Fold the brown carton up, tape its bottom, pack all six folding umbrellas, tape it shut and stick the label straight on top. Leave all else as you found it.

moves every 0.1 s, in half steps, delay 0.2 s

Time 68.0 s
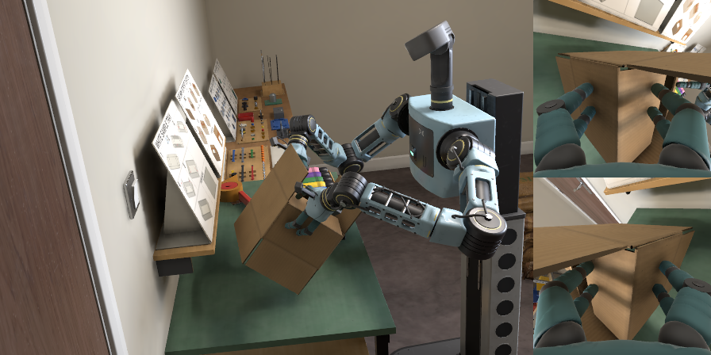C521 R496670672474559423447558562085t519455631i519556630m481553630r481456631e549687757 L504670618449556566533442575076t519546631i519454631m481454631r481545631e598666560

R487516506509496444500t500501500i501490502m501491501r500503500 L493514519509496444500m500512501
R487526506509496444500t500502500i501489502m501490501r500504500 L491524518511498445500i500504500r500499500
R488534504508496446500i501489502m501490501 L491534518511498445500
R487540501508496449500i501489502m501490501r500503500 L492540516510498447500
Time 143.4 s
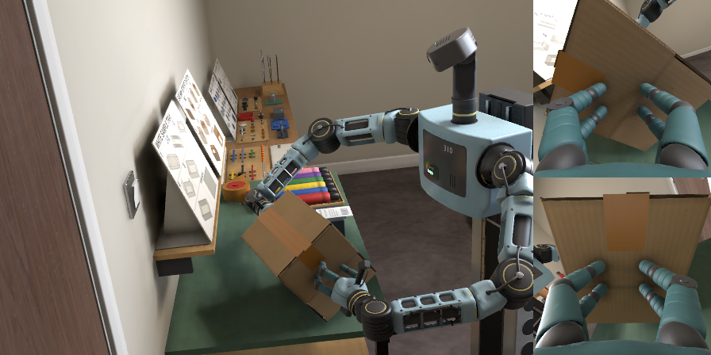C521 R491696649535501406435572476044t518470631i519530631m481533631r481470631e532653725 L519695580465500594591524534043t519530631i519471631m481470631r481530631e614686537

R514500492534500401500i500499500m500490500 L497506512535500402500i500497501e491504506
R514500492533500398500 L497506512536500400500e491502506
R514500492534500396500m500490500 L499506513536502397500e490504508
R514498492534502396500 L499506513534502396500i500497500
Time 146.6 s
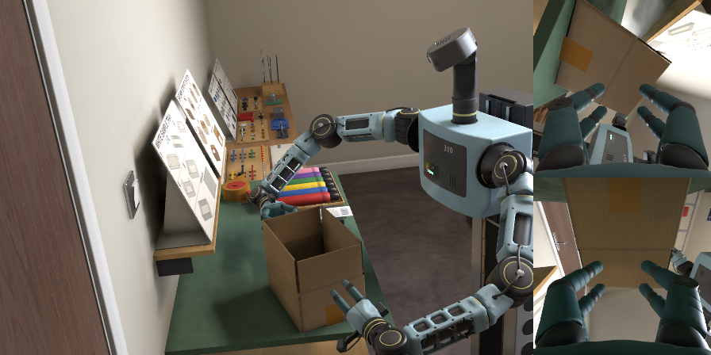C521 R491697665531501405595500531049t518467631i519533631m481533631r481467631e534650731 L528699558468500595453413484044t518530631i519470631m481470631r481530631e614684536

hold
hold
R504498500
B498496504
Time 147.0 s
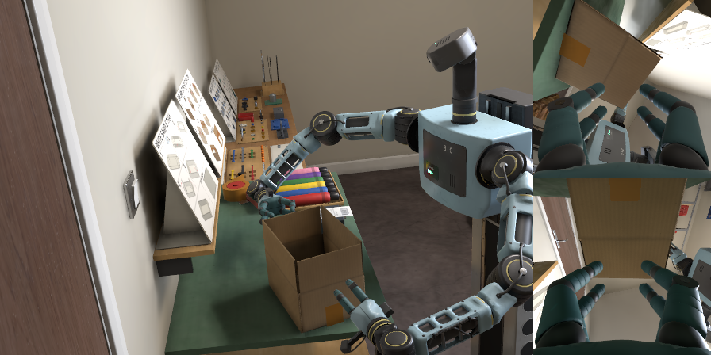C521 R491696666531500405595500531049t518467631i519533631m481533631r481467631e534650731 L528698556468500595453413484044t518530631i519470631m481470631r481530631e614683536

B494484514
B488469528
B484458538
B482456540
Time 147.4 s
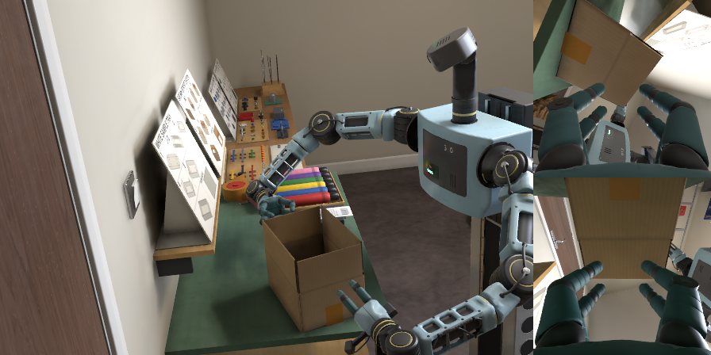C521 R490695666535501406594500535049t518467631i519533631m481533631r481467631e531650734 L532699557465499594453413482044t518530631i519470631m481470631r481530631e619683542

B484462535
B490475523
hold
hold
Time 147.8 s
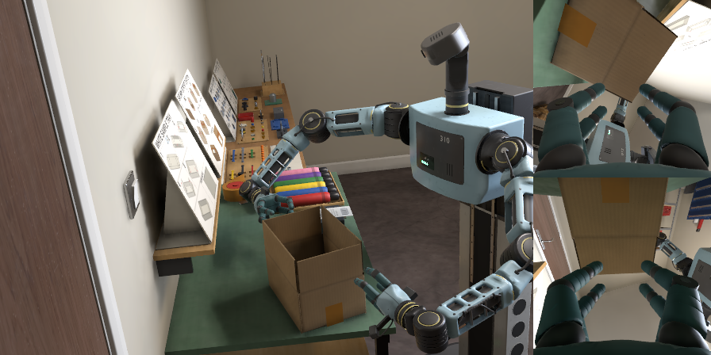C521 R490695672544500410590501544049t518467631i519533631m481533631r481467631e524650740 L542697568456500590455413478044t518530631i519470631m481470631r481530631e630683558

hold
hold
hold
hold
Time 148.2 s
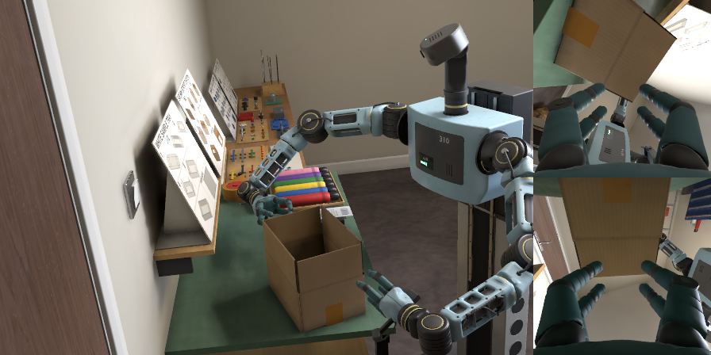C521 R490695669544500410590500544049t518467631i519533631m481533631r481467631e524650740 L542698566456500590455413478044t518530631i519470631m481470631r481530631e630683558

hold
hold
hold
L503498502
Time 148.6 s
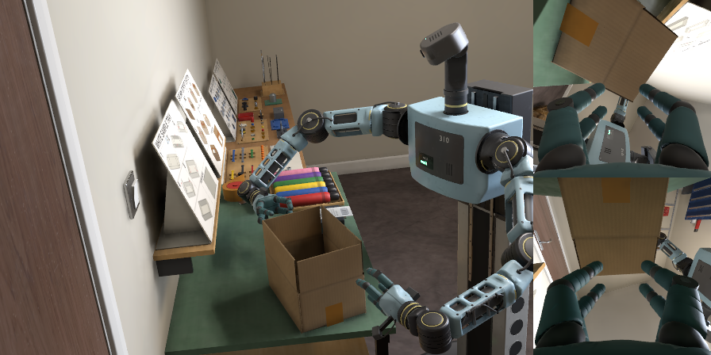C521 R490696670544500410590500544049t518467631i519533631m481533631r481467631e524650740 L542698566456500590455413478044t518530631i519470631m481470631r481530631e630683558

hold
hold
hold
R478492512491534506500e519502549
R453486527483568513500e542504595
